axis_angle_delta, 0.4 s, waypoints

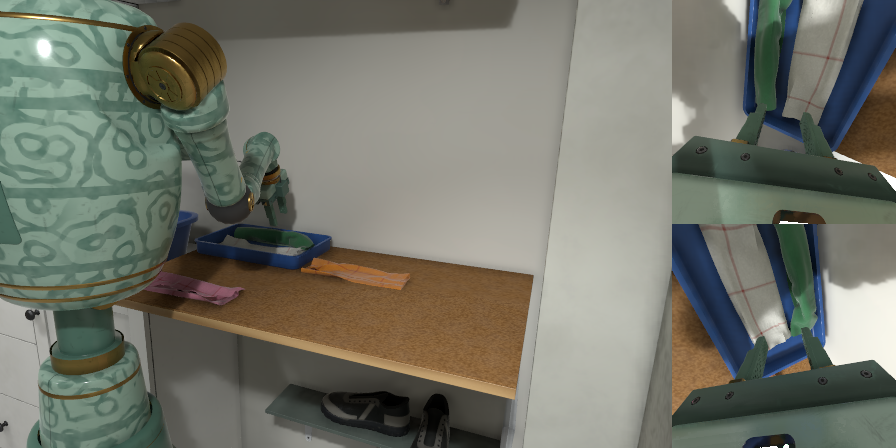R 570 -73 120, 42 4 -91, 91 0 42, 48. L 570 82 119, 42 -4 -91, -91 1 -42, 48. Base. Camera -567 -776 440, 88 41 -25, 42 -91 1

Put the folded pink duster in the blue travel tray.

right position: -0.8 -1.0 0.3; rotation: -0.51 0.81 -0.29 2.9
left position: -0.8 0.3 0.4; rotation: 0.49 0.83 0.25 3.3
base: 0.0 0.0 0.0
